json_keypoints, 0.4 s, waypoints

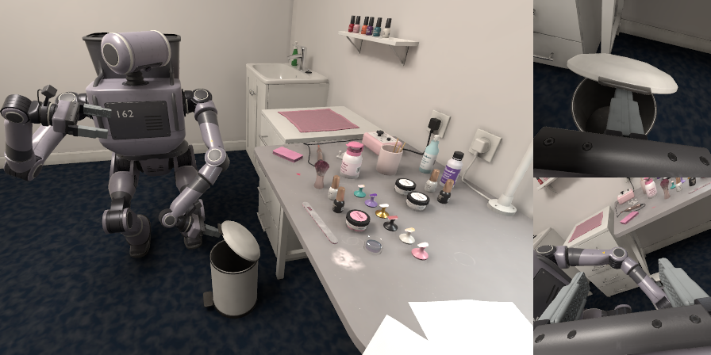R 410 -57 905, -9 96 -27, 96 1 -28, 94. L 424 257 426, -2 85 -52, 100 3 1, 0. Camera 1355 181 1229, -83 24 -50, 26 97 4
{"right": {"points": [420.8, -171.7, 938.0, 355.1, -57.5, 920.8, 464.7, -56.1, 889.5]}, "left": {"points": [426.9, 154.8, 488.9, 434.3, 257.4, 426.5, 414.3, 256.8, 426.2]}}

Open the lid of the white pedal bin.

{"right": {"points": [420.7, -171.7, 938.1, 355.1, -57.5, 920.9, 464.7, -56.1, 889.5]}, "left": {"points": [463.1, 205.8, 520.6, 439.6, 311.4, 467.7, 420.5, 305.2, 467.5]}}
